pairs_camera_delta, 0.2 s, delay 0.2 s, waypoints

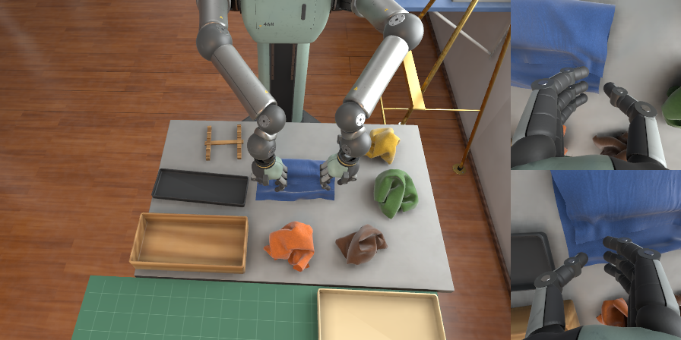R 50 38 1207, 15 44 88, 99 -1 -16, 22, tips 0 -21 145, 23 19 146, 0 19 147, -23 19 147. L 251 34 1195, -5 45 89, 100 8 2, 22, tips 0 21 145, 23 -19 146, 0 -19 147, -23 -19 147. Base. Camera 1870, -4 -54 -84

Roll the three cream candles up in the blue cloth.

R: position x=-9 y=+14 z=-18 rotation rx=-5.3 ry=-3.2 rz=+1.7 grip=+5 thumb thumb_x=+0 thumb_y=-2 thumb_z=+0 index index_x=+0 index_y=+3 index_z=+0 middle middle_x=+0 middle_y=+3 middle_z=+0 ring ring_x=+0 ring_y=+3 ring_z=+0 | L: position x=+0 y=+12 z=-17 rotation rx=-5.6 ry=+3.1 rz=-1.3 grip=+5 thumb thumb_x=+0 thumb_y=+3 thumb_z=+0 index index_x=+0 index_y=-3 index_z=+0 middle middle_x=+0 middle_y=-3 middle_z=+0 ring ring_x=+0 ring_y=-3 ring_z=+0 | base forward=+0 left=+1 turn_left=+0.0
